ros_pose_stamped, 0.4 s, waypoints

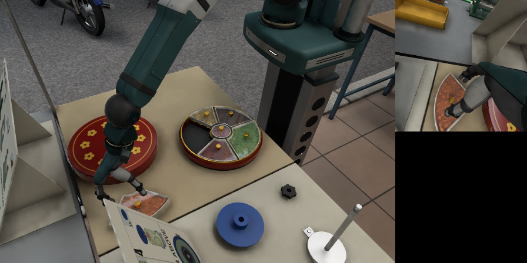R 686 270 75, -26 39 -88, 85 -33 -40, 79, tips 15 0 125, 24 94 126, 7 93 126. Base. Camera 700 705 701, -31 -64 -70, -90 44 1
pose: {position: {x: 0.6864, y: 0.2700, z: 0.0745}, orientation: {x: -0.816, y: -0.526, z: 0.005, w: 0.242}}
gripper: {position: 0.0788}
thumb: {thumb_x: 0.0148, thumb_y: -0.0004, thumb_z: 0.1248}
index: {index_x: 0.0242, index_y: 0.0936, index_z: 0.1257}
middle: {middle_x: 0.0066, middle_y: 0.0931, middle_z: 0.1258}
base: {forward: 0.0000, left: 0.0000, turn_left: 0.000}

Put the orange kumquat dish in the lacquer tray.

pose: {position: {x: 0.6868, y: 0.2701, z: 0.0401}, orientation: {x: -0.815, y: -0.526, z: 0.005, w: 0.243}}
gripper: {position: 0.0783}
thumb: {thumb_x: 0.0148, thumb_y: -0.0003, thumb_z: 0.1248}
index: {index_x: 0.0241, index_y: 0.0938, index_z: 0.1257}
middle: {middle_x: 0.0066, middle_y: 0.0933, middle_z: 0.1258}
